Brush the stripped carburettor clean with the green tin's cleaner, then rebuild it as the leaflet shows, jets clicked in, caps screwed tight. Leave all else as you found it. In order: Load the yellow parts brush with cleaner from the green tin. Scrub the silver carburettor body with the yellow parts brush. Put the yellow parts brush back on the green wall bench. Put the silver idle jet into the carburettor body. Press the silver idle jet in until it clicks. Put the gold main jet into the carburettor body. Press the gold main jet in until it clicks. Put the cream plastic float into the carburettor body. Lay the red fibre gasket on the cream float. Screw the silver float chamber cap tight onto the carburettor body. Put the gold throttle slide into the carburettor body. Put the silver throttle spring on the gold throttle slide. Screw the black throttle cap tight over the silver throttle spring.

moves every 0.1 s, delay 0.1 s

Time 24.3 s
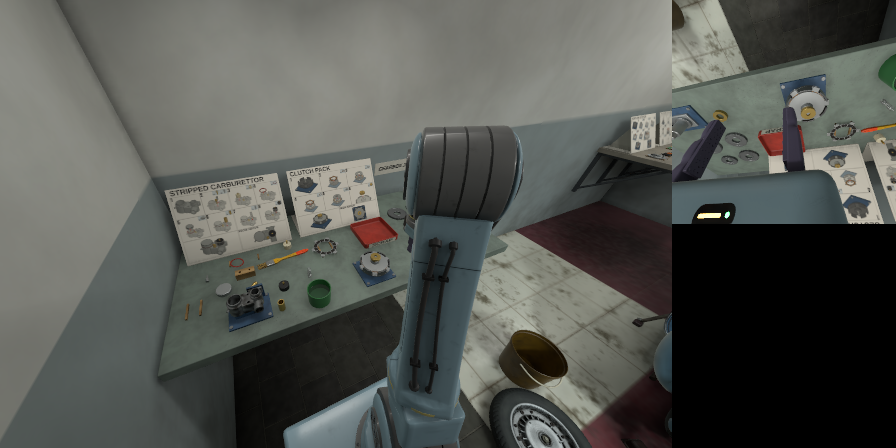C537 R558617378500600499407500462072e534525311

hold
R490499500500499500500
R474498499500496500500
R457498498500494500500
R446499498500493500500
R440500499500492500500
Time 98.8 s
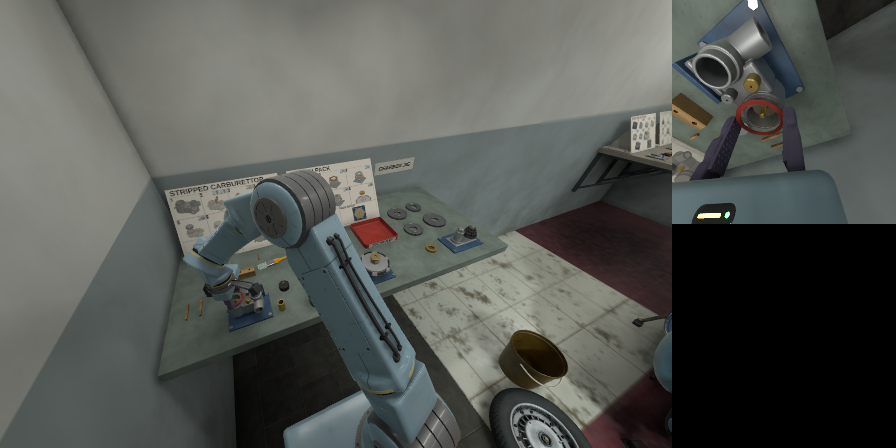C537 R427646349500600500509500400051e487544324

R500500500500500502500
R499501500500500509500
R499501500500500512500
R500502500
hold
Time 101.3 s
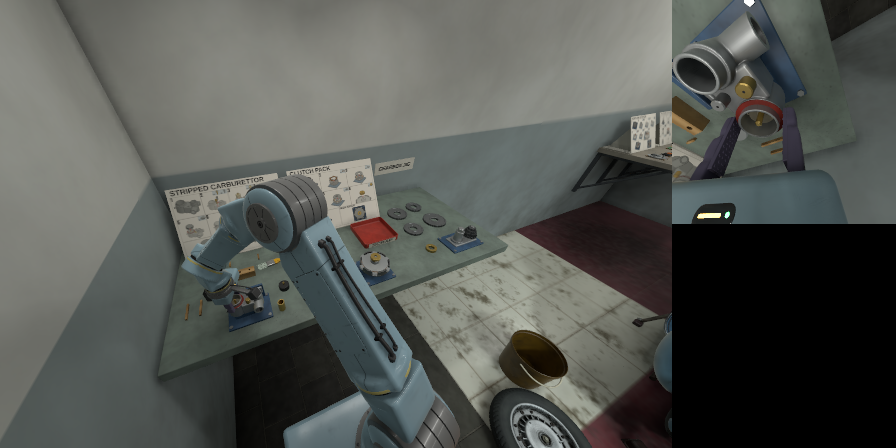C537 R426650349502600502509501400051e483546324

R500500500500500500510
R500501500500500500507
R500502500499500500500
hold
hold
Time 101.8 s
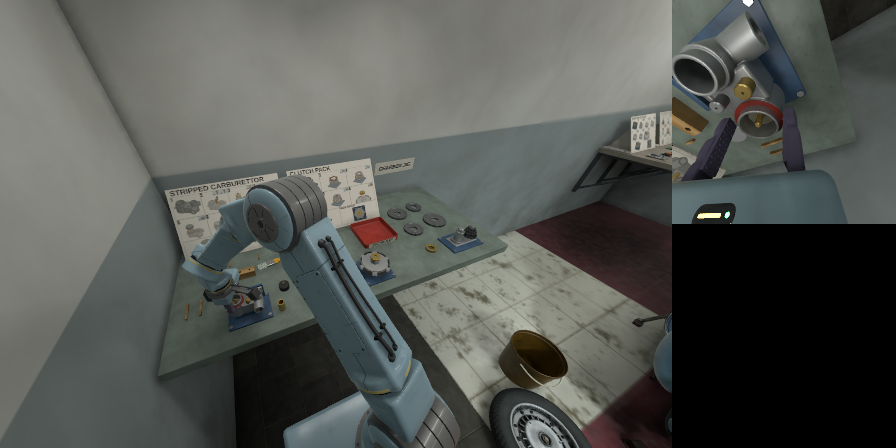C537 R426651349502600501509501400058e483546325

hold
R500488499500499500500
R498476501500497500510
R492475512500485500500
R485484525500471500500
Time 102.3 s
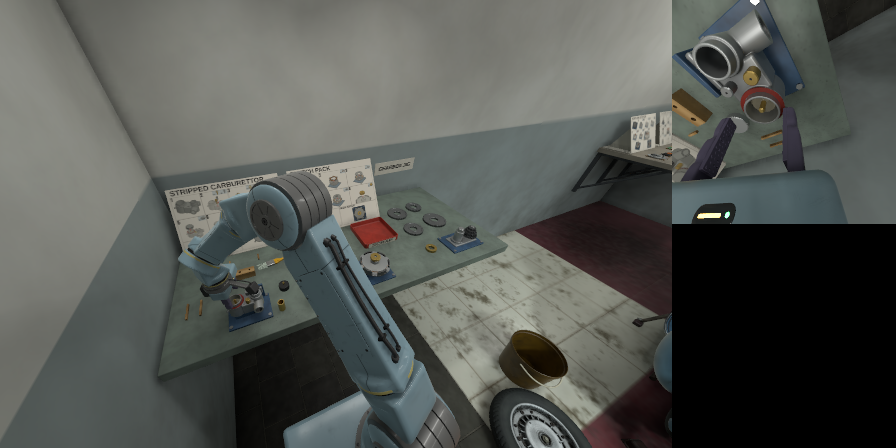C537 R424643351501600501519501402065e486544325

R480500535500461500500
R478515537500457500500
R478528538499456500500
R480535536499460500500
R486534525500472500500
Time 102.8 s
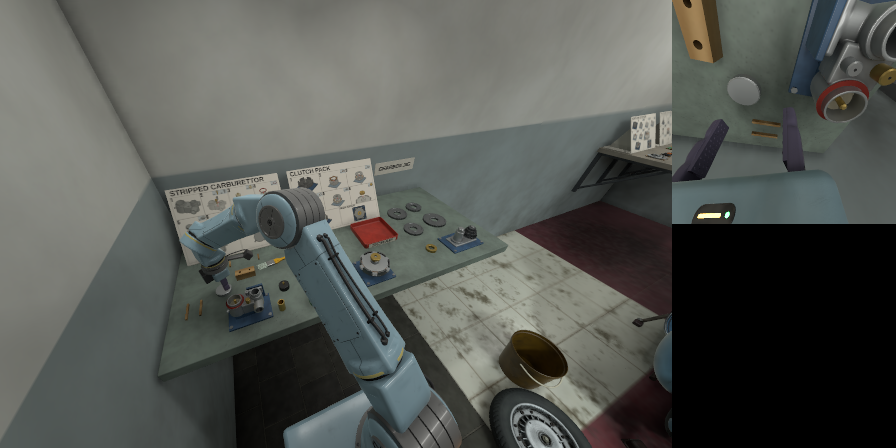C537 R413652370500600500582500442068e480562341

R491528513500484500500
R496515505500493501500
hold
hold
hold
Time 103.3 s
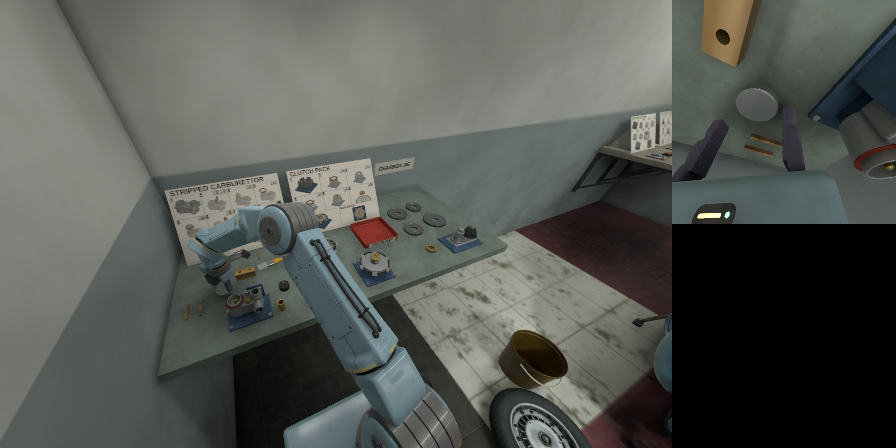C537 R411659374500600500590500456068e477569345

R498508501501501500492
R496514502
R496514501
R498510501
R498506501
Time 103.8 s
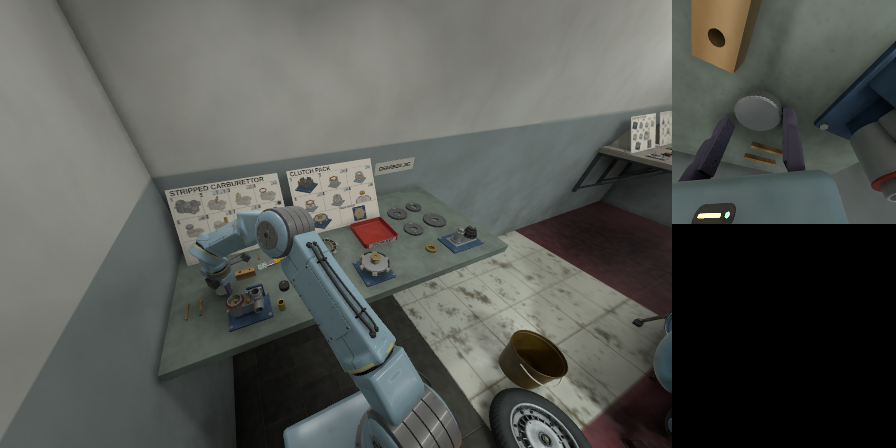C537 R410664374500600501589500455060e476572346

hold
R499501500
R500500500500500500460
R500500500500500500460
R500500501500500500460
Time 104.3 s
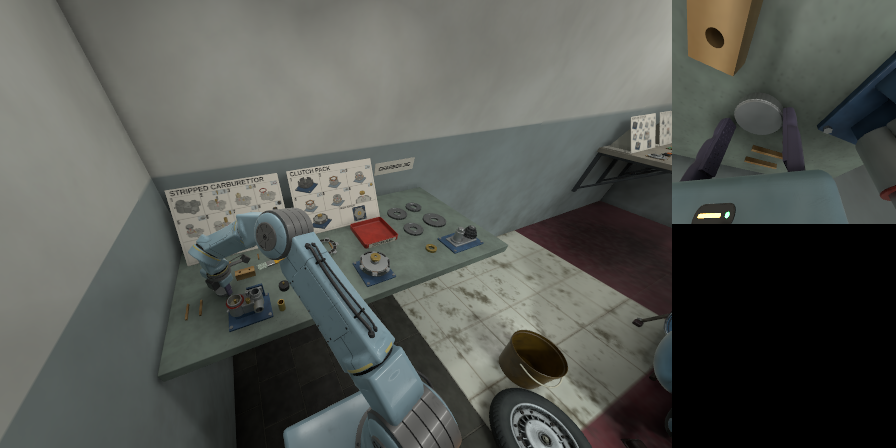C537 R409665374500600501589500455052e475573346

R500500501500500500460
R500500500500500500490
R500500500500500500490
R500500500500500500490
hold
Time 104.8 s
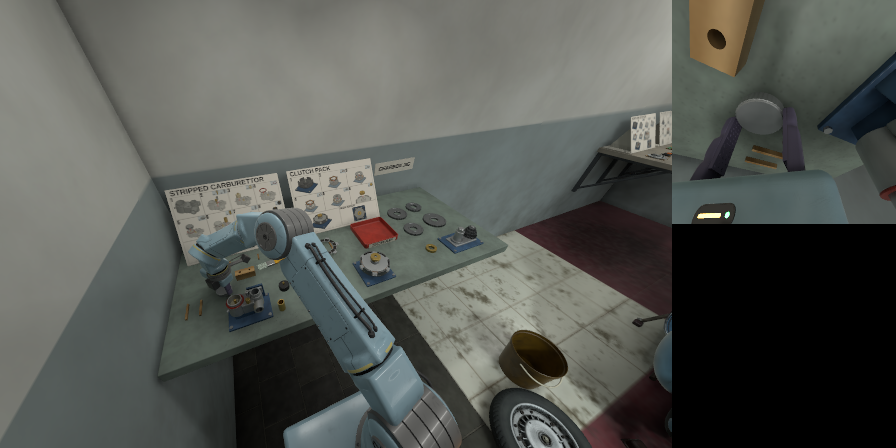C537 R409665375500600501589500455050e475573346

hold
hold
hold
R502486498500496500500
R506471495500490500500
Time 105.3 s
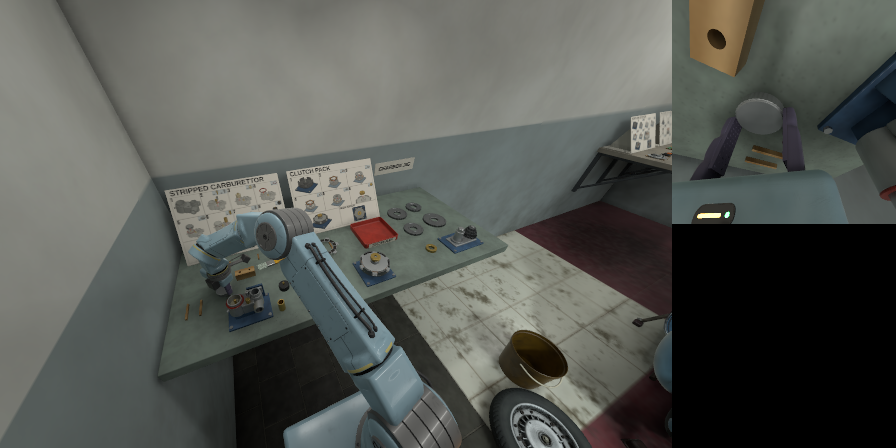C537 R409665374500600501590500455050e475573346

R515458489500477500500
R523455484500464499500
R528457481500457499500
R529465480500454499500
R529477480500453498500
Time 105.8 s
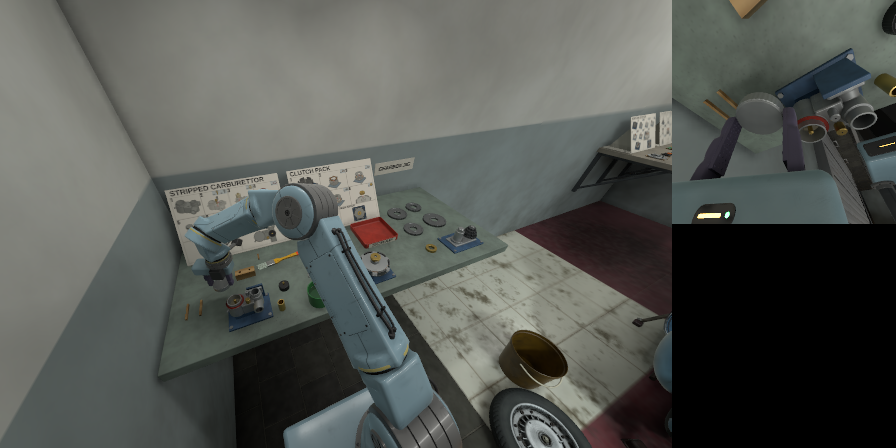C537 R421641366499600501597501523050e492554342

R527489481499457498500
R519505486499468499500
R510517493500483500500
R504515496500492500500
R502505499
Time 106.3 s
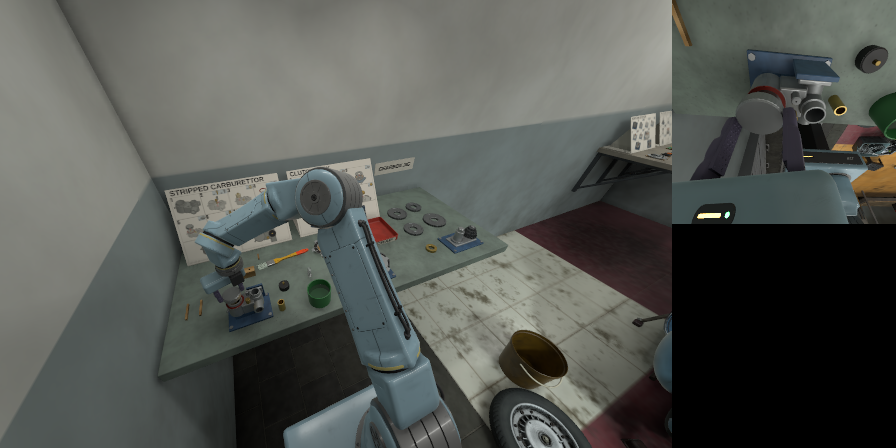C537 R430643359500600500575500566050e499550342

R500500500500500500500
hold
hold
R501501499
R501502498499500500500
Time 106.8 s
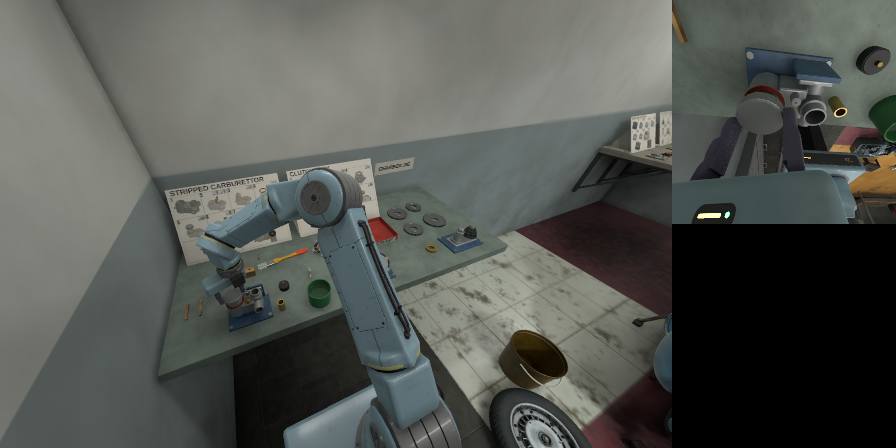C537 R430643359500600500575500566050e499550342

R501502499
hold
R500502500
R500504500
R500505500
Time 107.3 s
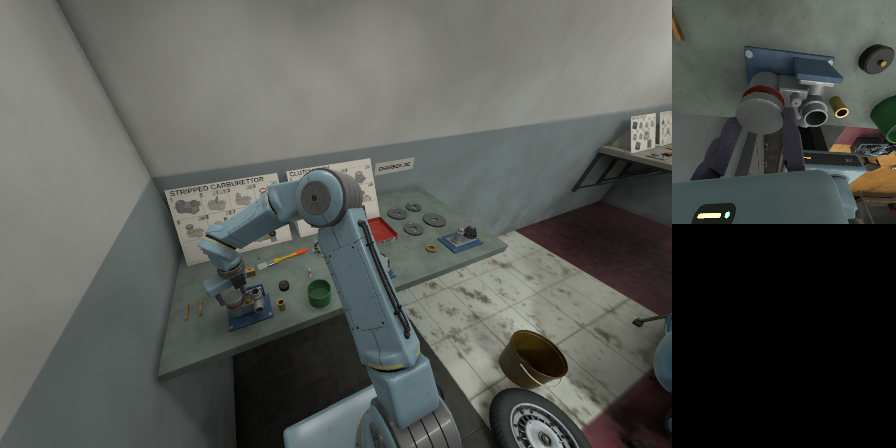C537 R431644359500600500575500566050e499551343

R500504500
R500503500
R500503500
R500505500
R500506500
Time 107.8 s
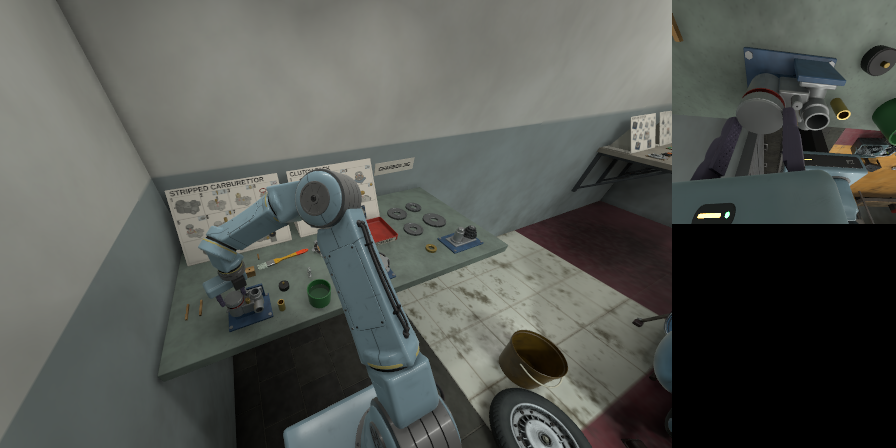C537 R430645359499600500575501566050e498551343

R500500500
hold
hold
hold
hold
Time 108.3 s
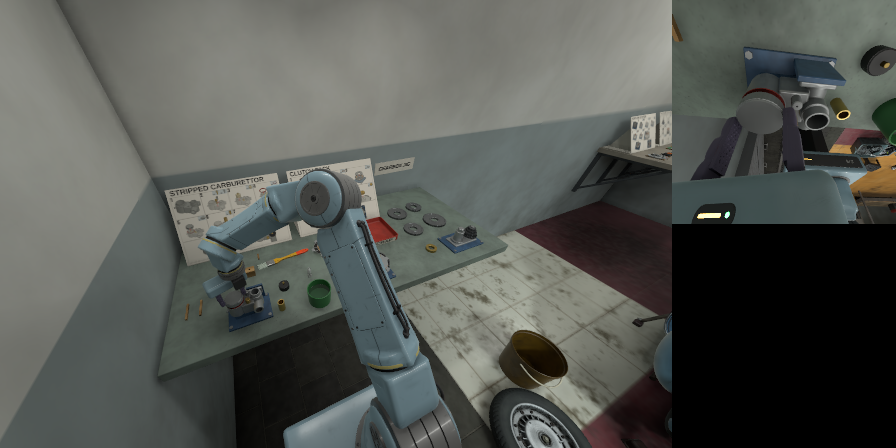C537 R430645359500600499575501566050e499551343

hold
R502500498500512500500
R503501495500525500500
R504501492500537500500
R503501490500546500500
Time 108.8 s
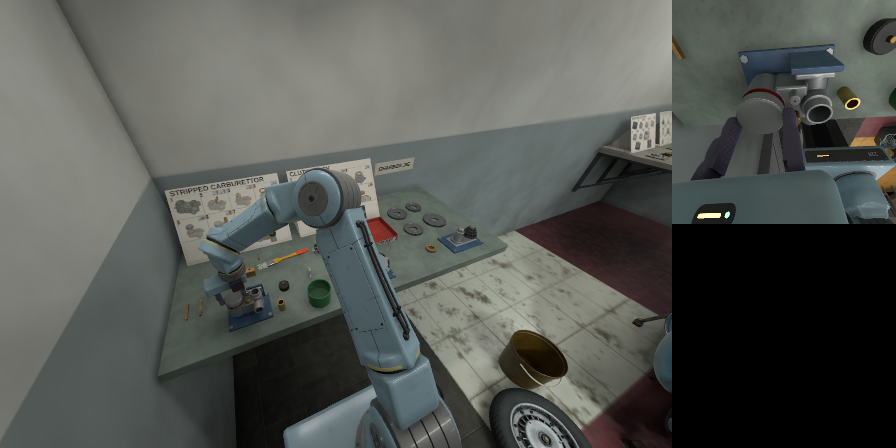C537 R431645357500600500593500537050e498549340

R501501489500550500500
R499500488500552500500
R497500488500552500500
R495500489500553501500
R493500490500553501500
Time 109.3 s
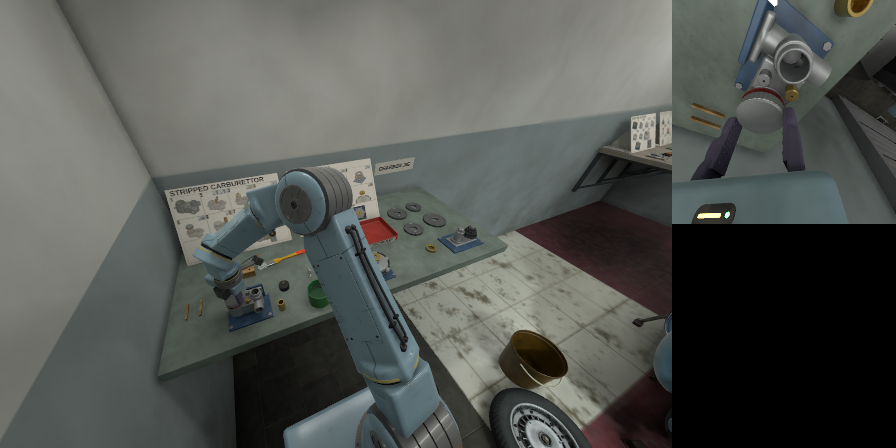C537 R431645352501600500588499452050e493545332

R491500492500555501500
R489500494500555501500
R488500496500555500500
R488500498500554500500
R488500501500556501500
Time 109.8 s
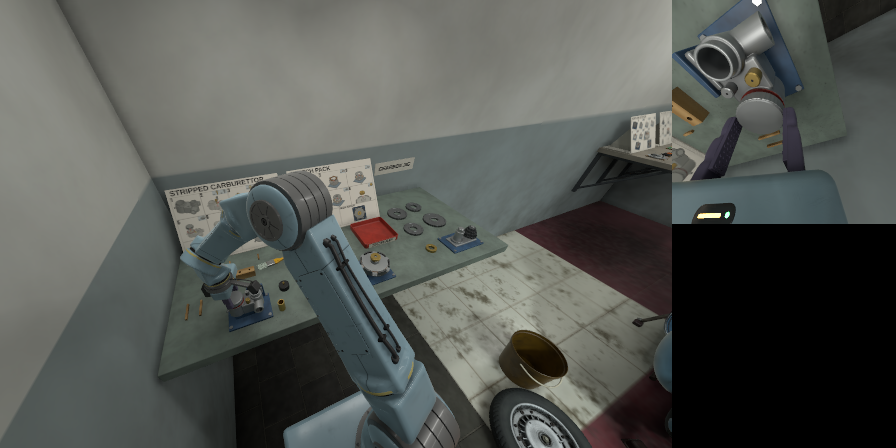C537 R426645349501600499503499400050e485544323

R489500503500555501500
R490500505500555500500
R491500507500555500500
R493500509500555500500
R495500510500556500500
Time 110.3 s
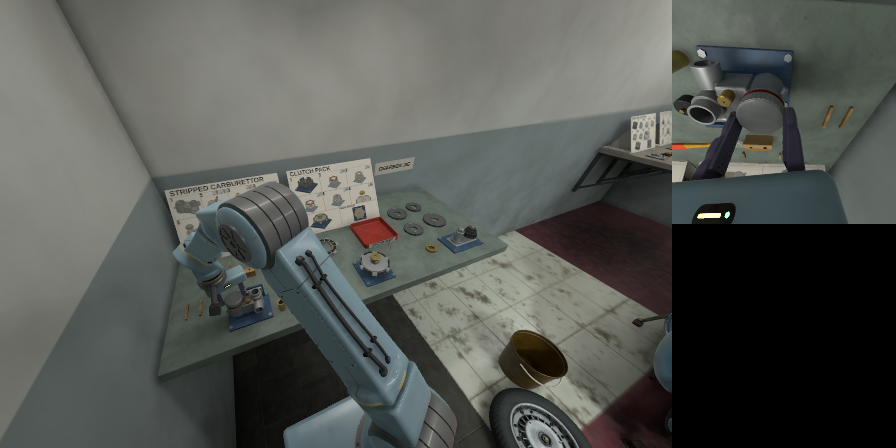C537 R420646352501600499415500447050e477546317

R498500511500556500500
R500500511500556500500
R503500510500555501500
R505500509500554501500
R507500508500556500500
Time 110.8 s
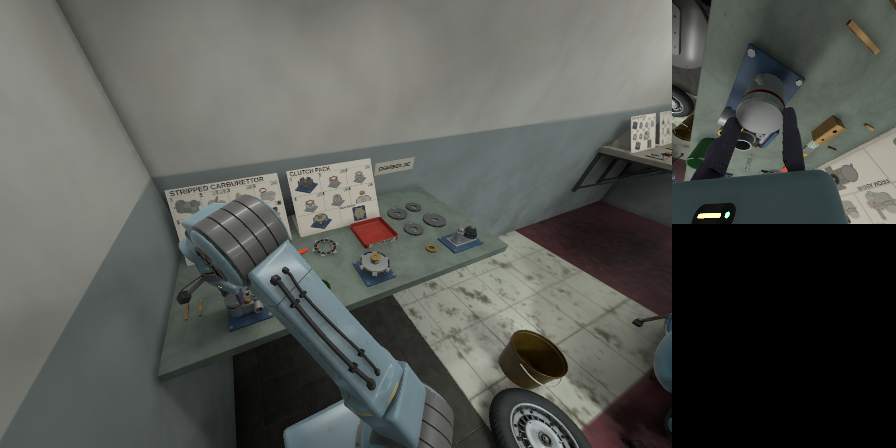C537 R420646359500600499412501548050e471549312

R509500506500555500500
R510500503500555501500
R511501501500555501500
R512501498500555500500
R512501496499556500500
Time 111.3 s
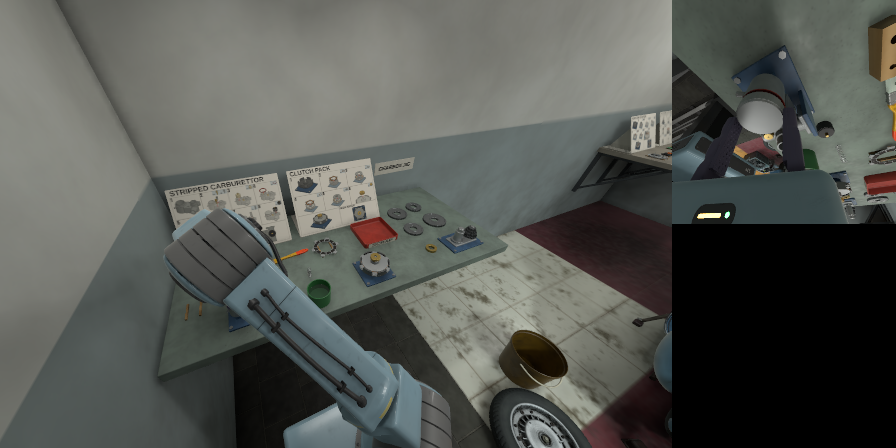C537 R426646362500600500509500600050e465550304

R511501493499556500500
R510501491499555500500
R508501489499555500500
R505501490499539500500
R502501494499518500500
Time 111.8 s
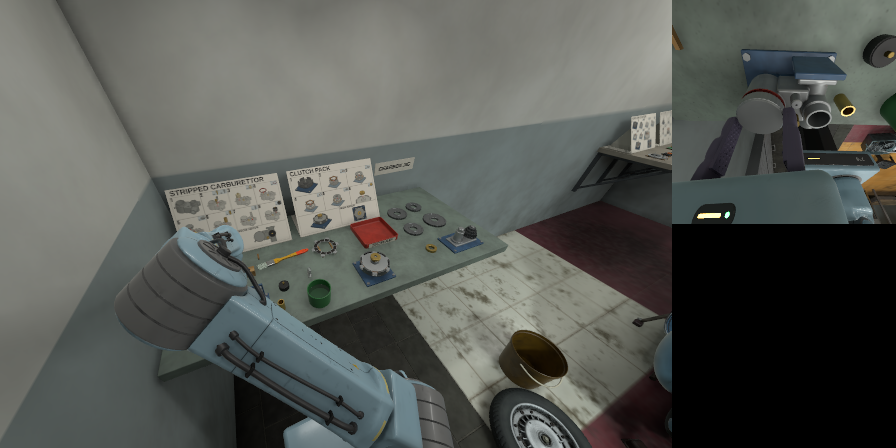C537 R431646359500600501585500553050e460552294

hold
hold
R500500500500500500500
hold
hold
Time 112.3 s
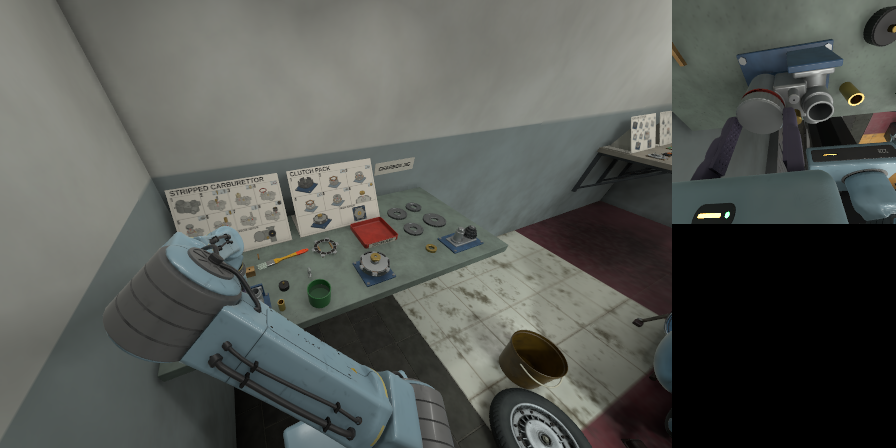C537 R431645358500600501589500545050e459553292

hold
R500500500500499500512
hold
R500500500500500500500
hold
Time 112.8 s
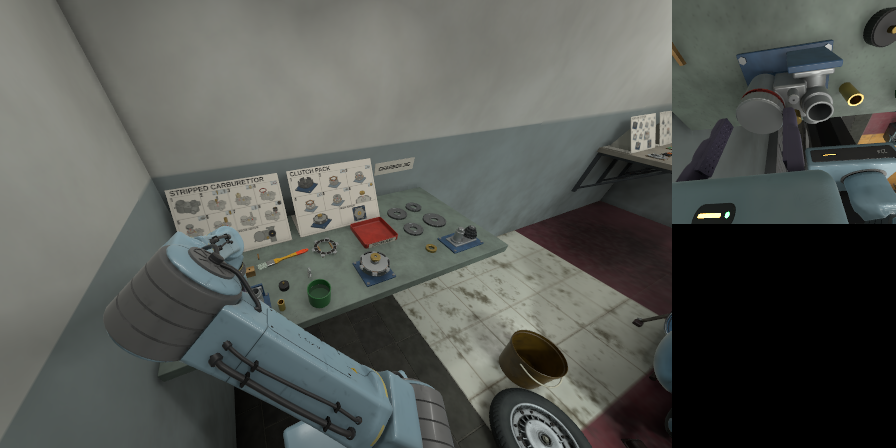C537 R431646358500600501589500545062e459553292

hold
R501500501499496500500
R502500503499490500500
R499500507499473500500
R493500509500454500500
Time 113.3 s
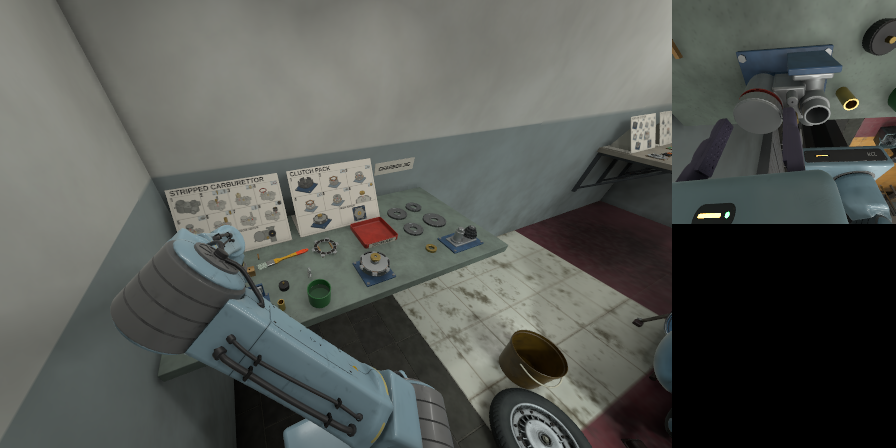C537 R432646360500600500578500562062e461552296

R489500510500445500500
R487500507500444500500
R486500504500445500500
R485499501500445500500
R485499497500445500500
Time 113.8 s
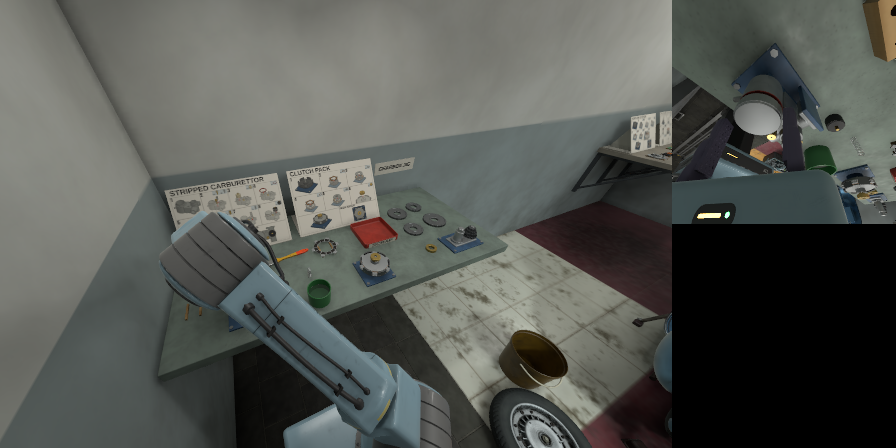C537 R424646363501600499485501599062e466551307

R486500494500444500500
R488500492500444500500
R490500490500444500500
R493500487500444500500
R496500486500446500500
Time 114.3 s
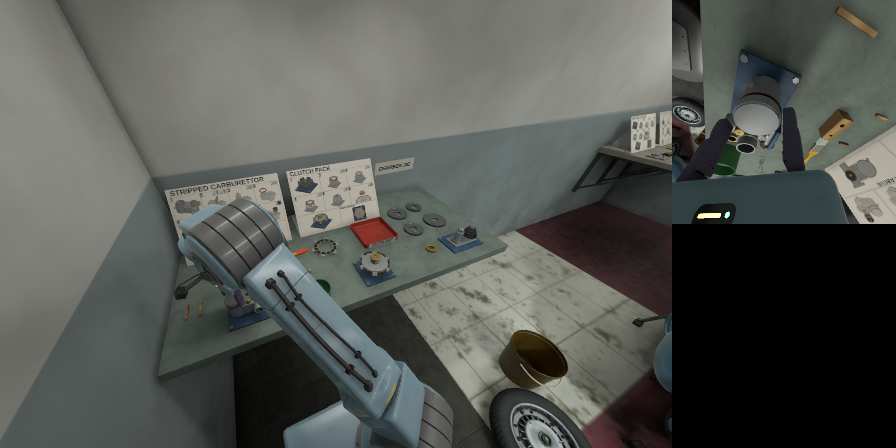C537 R419646358501600499410501543062e469550312

R499500486500445500500
R502500485500443500500
R505500487500446500500
R507499488500445500500
R510500490500444500500
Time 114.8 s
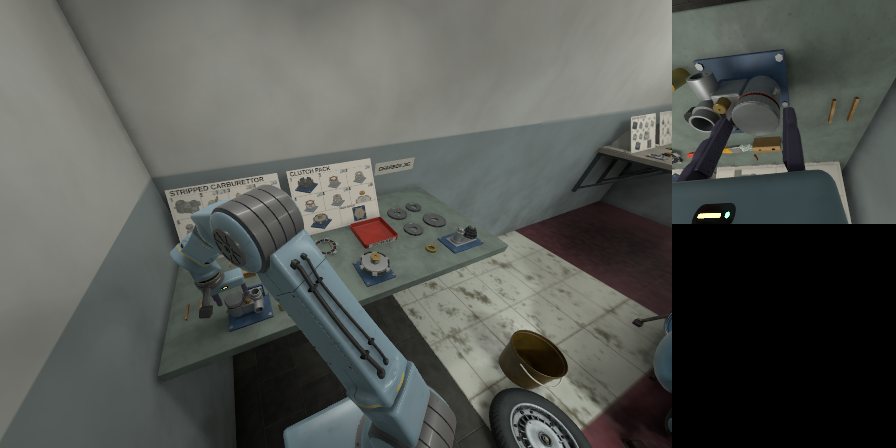C537 R419646351501600499418500443062e475547316

R512500492500445500500
R514500494500445500500
R515500497500444500500
R514500501500445500500
R514500504500444500500
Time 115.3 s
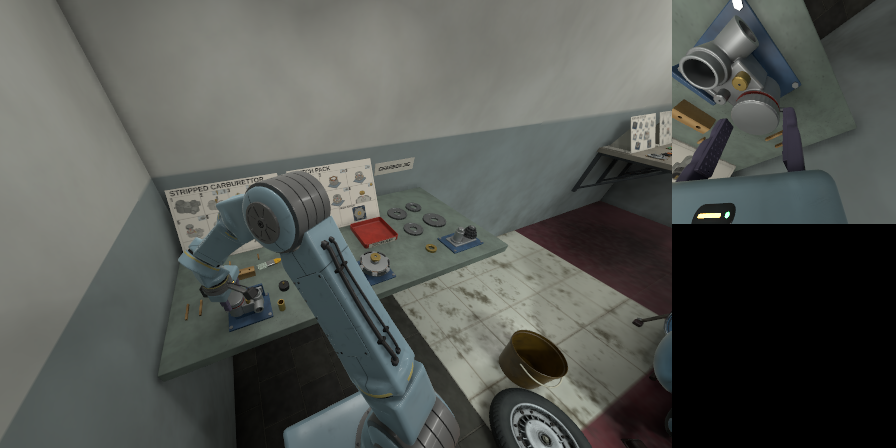C537 R426646347500600499511499401062e485544322

R513500506500446500500
R512501509500447500500
R510500511500447500500
R507500512500449499500
R503500512501450499500
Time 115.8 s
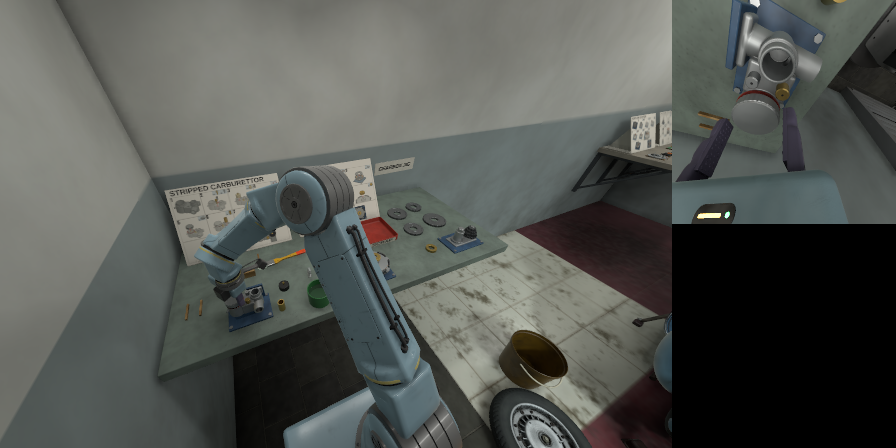C537 R433645352501600499594499466062e495545333

R501501514500449500500
R499501514499450500500
R497500513500450500500
R495500510500454500500e507515520
R495501505500470500500e505514518
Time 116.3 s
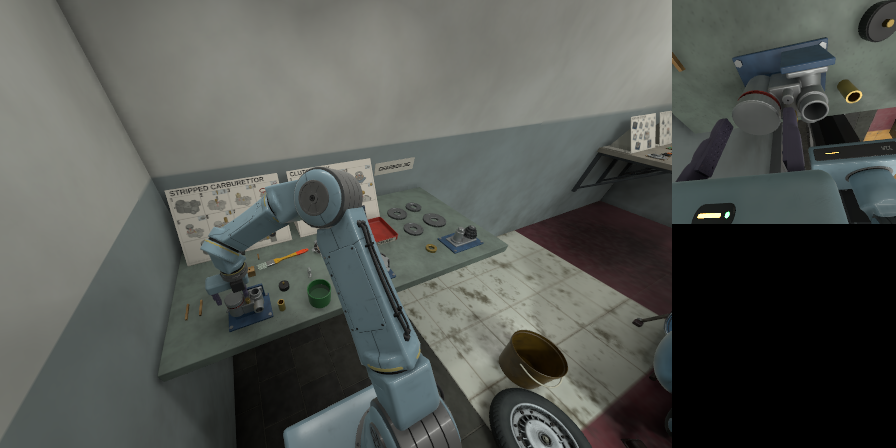C537 R432645359500600500587500549062e499549341

R495501502500486500500e502509511
R496500498
R498500499500499500460
R500500499500500500460
R500500499500500500460
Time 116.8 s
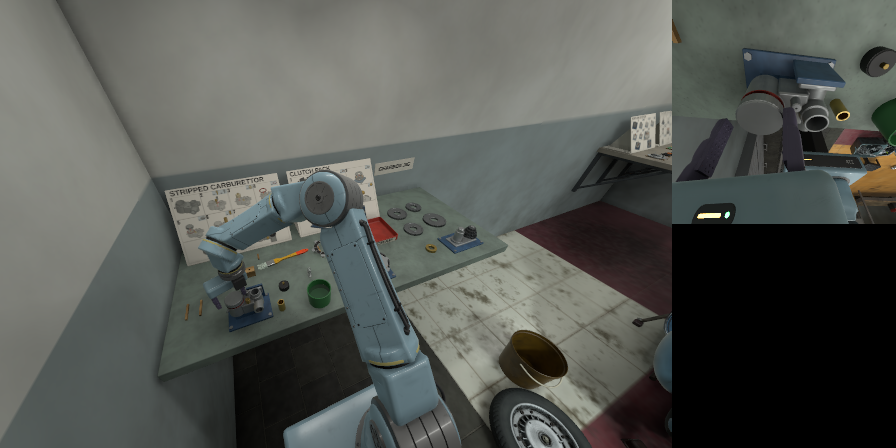C537 R430646359500600500575500566059e500553346

R500500499500500500460
R500500500500500500490
R500500500500500500490
R500500499500504500490
R502500497500514500500
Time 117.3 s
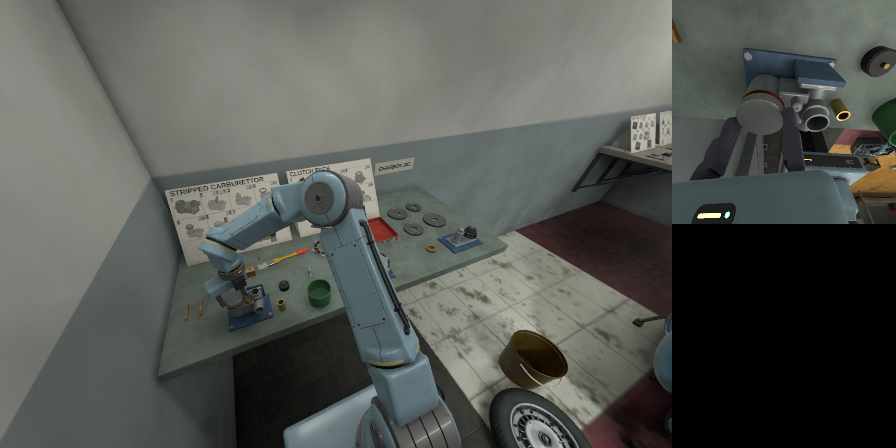C537 R430646359500600500576500564051e500553346

R503500495500526500500
R503500492500538500500
R503500490500547500500
R501501489500550501500
R499500489500549501500
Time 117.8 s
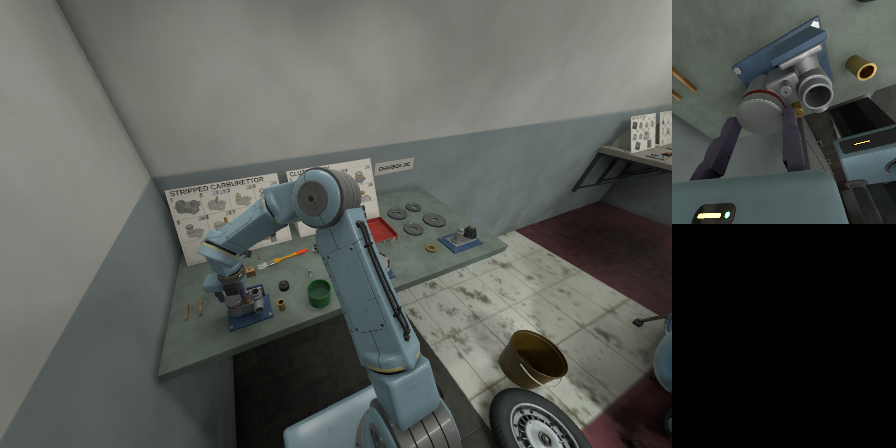C537 R432646355501600500600499506051e498549341

R497500490499550501500
R495500490499551501500
R493500491500552501500
R491500492500552501500
R490500494500553501500
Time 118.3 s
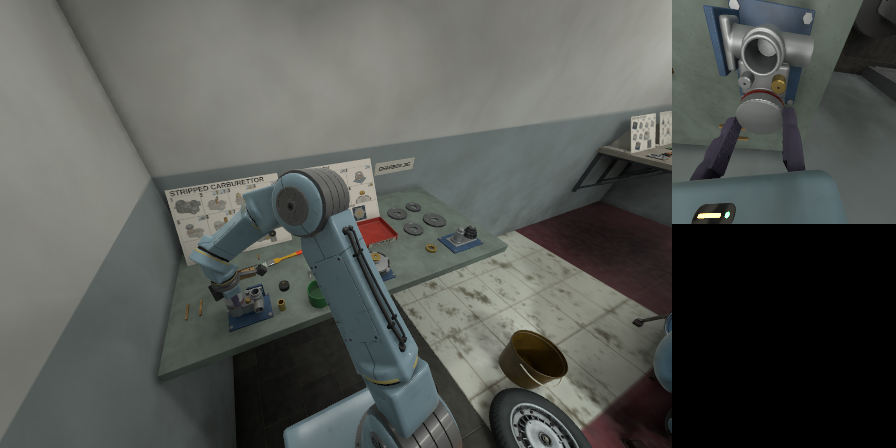C537 R429646350501600499552499414051e491545330

R489500496501554501500
R488500498501555500500
R488500501500555500500
R489500503500555500500
R490500505500555501500
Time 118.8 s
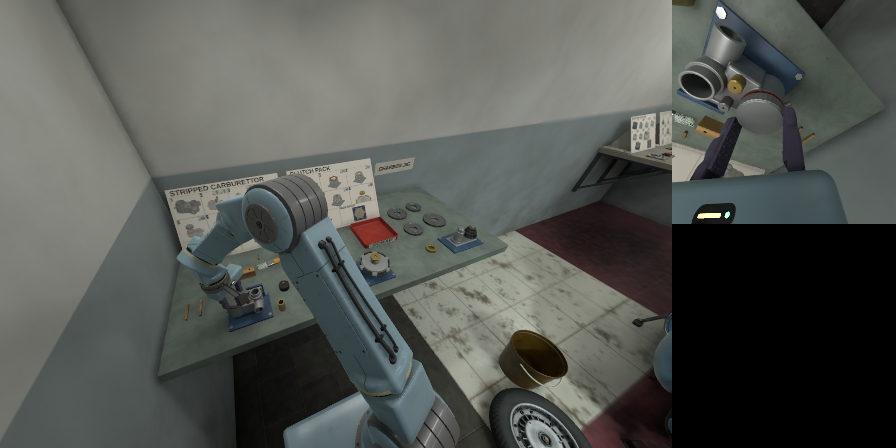C537 R423646349501600499461500408051e484545323

R492500507500555501500
R493500508500555500500
R496500510499555500500
R498500511499557500500
R500500510500556500500
